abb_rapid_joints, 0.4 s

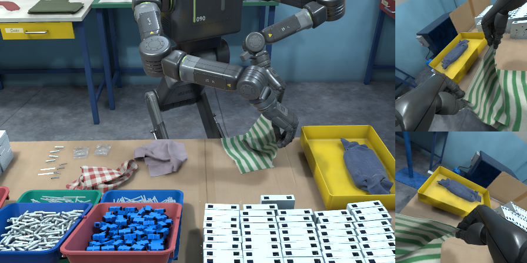R joints 75 19 -77 59 89 -58 -16, 595 -37 121, -15 3 -99, 60 79 -7, 0, tips 14 43 125, 20 53 126, 4 49 127, -13 47 122, -28 49 109. L joints 91 22 -113 120 46 -88 144, 405 50 113, 6 -21 -98, -84 -54 7, 0, tips 15 -42 125, 22 -52 126, 3 -47 125, -12 -47 121, -28 -49 109. Torso joints 297. Base. Camera 1424 -715 808, -76 37 -53, 44 90 -1
T_ROB_R: MoveAbsJ [75.1,18.8,-77.2,59.1,88.9,-57.6,-16.0], vmax, fine, tool0;
T_ROB_R: g_MoveTo 0.0;
T_ROB_R: Set_thumb [14.1,43.5,125.1];
T_ROB_R: Set_index [20.1,52.9,126.3];
T_ROB_R: Set_middle [4.5,48.8,126.6];
T_ROB_R: Set_ring [-12.9,47.3,122.0];
T_ROB_R: Set_little [-28.1,49.0,108.9];
T_ROB_L: MoveAbsJ [91.4,21.9,-113.4,120.5,46.0,-87.9,144.1], vmax, fine, tool0;
T_ROB_L: g_MoveTo 0.0;
T_ROB_L: Set_thumb [15.2,-41.9,125.0];
T_ROB_L: Set_index [22.5,-52.3,126.2];
T_ROB_L: Set_middle [3.4,-47.4,125.1];
T_ROB_L: Set_ring [-12.5,-47.0,121.2];
T_ROB_L: Set_little [-27.7,-49.4,109.5];
Set_torso [297.4];
Set_base [0.0,0.0,0.0];

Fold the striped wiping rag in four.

T_ROB_R: MoveAbsJ [75.1,18.8,-77.2,59.1,88.8,-57.4,-15.9], vmax, fine, tool0;
T_ROB_R: Set_thumb [17.1,63.9,117.2];
T_ROB_R: Set_index [19.5,37.4,119.9];
T_ROB_R: Set_middle [4.8,42.1,122.9];
T_ROB_R: Set_ring [-12.9,48.1,122.0];
T_ROB_R: Set_little [-28.0,49.0,108.9];
T_ROB_L: MoveAbsJ [91.6,22.1,-113.7,120.6,45.9,-87.7,144.2], vmax, fine, tool0;
T_ROB_L: Set_thumb [17.3,-62.2,116.6];
T_ROB_L: Set_index [20.4,-40.3,121.1];
T_ROB_L: Set_middle [4.3,-42.4,122.6];
T_ROB_L: Set_ring [-12.4,-47.8,121.1];
T_ROB_L: Set_little [-27.6,-50.1,109.4];
Set_torso [296.5];
